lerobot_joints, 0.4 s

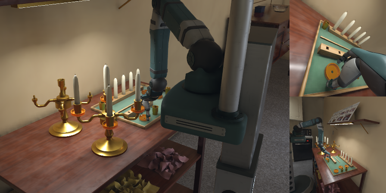R joints 42 60 120 -37 0, 412 -298 792, 0 0 -100, 74 -67 0, 44, tips 15 7 125, 15 88 126, 7 44 74. Torso joints 735. Base. Camera -178 981 1503, 38 -83 -40, -90 -43 2
{"j1.pos": 42.1, "j2.pos": 60.1, "j3.pos": 120.4, "j4.pos": -37.5, "j5.pos": -0.2, "grip.pos": 46, "thumb_x.pos": 15.5, "thumb_y.pos": 6.5, "thumb_z.pos": 124.8, "index_x.pos": 15.1, "index_y.pos": 87.5, "index_z.pos": 125.5, "middle_x.pos": 6.6, "middle_y.pos": 43.9, "middle_z.pos": 73.9, "t1.pos": 734.7, "forward.pos": 0.0, "left.pos": 0.0, "turn_left.pos": 0.0}

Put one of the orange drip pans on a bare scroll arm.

{"j1.pos": 42.1, "j2.pos": 62.1, "j3.pos": 119.1, "j4.pos": -38.2, "j5.pos": -0.2, "grip.pos": 46, "thumb_x.pos": 15.5, "thumb_y.pos": 6.6, "thumb_z.pos": 124.8, "index_x.pos": 15.8, "index_y.pos": 87.2, "index_z.pos": 125.5, "middle_x.pos": 6.6, "middle_y.pos": 43.5, "middle_z.pos": 73.5, "t1.pos": 734.7, "forward.pos": 0.0, "left.pos": 0.0, "turn_left.pos": 0.0}
